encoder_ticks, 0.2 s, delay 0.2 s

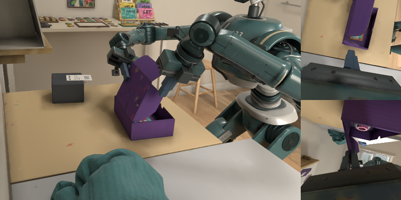R joints 82 24 -81 84 -49 37 -80, 516 106 934, 3 94 -33, -90 -12 -42, 6. L joints 86 71 -62 101 -74 87 -54, 467 308 966, 26 -41 -87, -97 -10 -24, 0. Torso joints 250. Base. Camera 744 1059 1275, -28 -88 -39, -96 28 7
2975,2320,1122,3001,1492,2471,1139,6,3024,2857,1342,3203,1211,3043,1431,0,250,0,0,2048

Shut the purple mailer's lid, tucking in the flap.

2975,2320,1122,3001,1492,2470,1138,0,2981,2861,1335,3203,1220,2991,1393,0,250,0,0,2048
